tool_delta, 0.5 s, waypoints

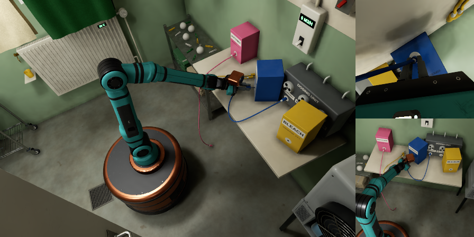R 214 1033 904, 95 30 -6, 16 -31 94, 14. Base. Camera 1888, -15 80 57, 98 19 0

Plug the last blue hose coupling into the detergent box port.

R495501515504500487486 B500500500
